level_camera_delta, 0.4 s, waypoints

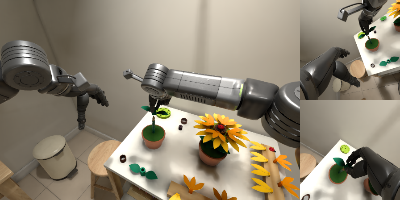R 14 366 469, -16 98 7, 41 0 91, 12, tips 15 34 124, 24 61 125, 6 61 125, -10 42 56, -22 42 51. L -181 291 347, 1 100 0, -34 0 -94, 96, tips 15 12 123, 21 -106 124, 4 -106 125, -13 -107 122, -28 -104 102. Base. Head 11 32. Camera 1385, 0 57 82, 100 1 0

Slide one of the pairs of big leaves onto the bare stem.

R498501499500500500488t501506499i499497499m500497499r500500500l501500500 L500500500 B500500500
